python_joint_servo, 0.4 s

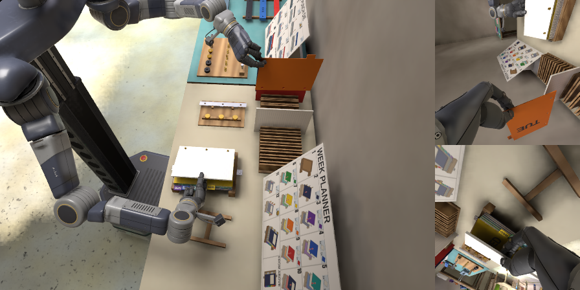R joints 49 45 -63 61 90 -93 84, 488 -148 108, -15 99 -2, -1 -2 -100, 0, tips 15 37 124, 24 52 125, 6 52 125, -10 43 56, -22 42 51. L joints 63 68 -72 102 70 -44 -70, 604 220 325, 85 15 -50, -17 98 -1, 0, tips 16 -42 124, 23 -53 125, 9 -52 125, -10 -42 56, -22 -42 51. Torso joints 628. Base. Camera 694 -528 956, -19 52 -84, 96 28 -5
right.servo_j([0.847, 0.789, -1.092, 1.058, 1.579, -1.627, 1.458])
right.gripper.move(0.000)
right.move_thumb(0.015, 0.037, 0.124)
right.move_index(0.024, 0.052, 0.125)
right.move_middle(0.006, 0.052, 0.125)
right.move_ring(-0.010, 0.043, 0.056)
right.move_little(-0.022, 0.042, 0.051)
left.servo_j([1.108, 1.182, -1.260, 1.788, 1.217, -0.771, -1.214])
left.gripper.move(0.000)
left.move_thumb(0.016, -0.042, 0.124)
left.move_index(0.023, -0.053, 0.125)
left.move_middle(0.009, -0.052, 0.125)
left.move_ring(-0.010, -0.042, 0.056)
left.move_little(-0.022, -0.042, 0.051)
torso.move(0.628)
base.move(0.000, 0.000, 0.000)

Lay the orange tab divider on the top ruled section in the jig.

right.servo_j([0.862, 0.841, -1.185, 1.212, 1.435, -1.583, 1.597])
right.gripper.move(0.002)
right.move_thumb(0.015, 0.035, 0.124)
right.move_index(0.024, 0.053, 0.125)
right.move_middle(0.006, 0.054, 0.125)
right.move_little(-0.021, 0.041, 0.052)
left.servo_j([1.064, 1.242, -1.288, 1.879, 1.104, -0.842, -1.147])
left.move_thumb(0.019, -0.067, 0.111)
left.move_index(0.020, -0.040, 0.119)
left.move_middle(0.005, -0.038, 0.117)
left.move_ring(-0.011, -0.043, 0.056)
left.move_little(-0.021, -0.041, 0.051)
